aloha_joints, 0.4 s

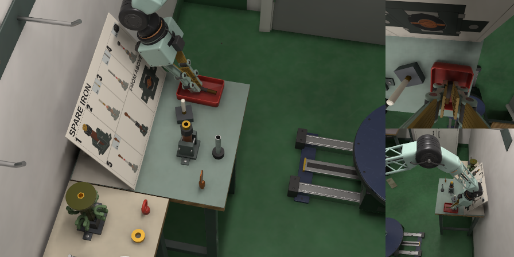R joints -11 73 72 7 62 9, 807 183 39, -44 3 -90, -6 -100 0, 10. Torso joints 239. Camera 502 1275 1675, 14 -49 -86, -98 -21 -4
[-0.185, 1.266, 1.254, 0.122, 1.074, 0.158, 0.06, 0.239]

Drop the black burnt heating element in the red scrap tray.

[-0.186, 1.268, 1.260, 0.120, 1.059, 0.160, 0.00, 0.239]
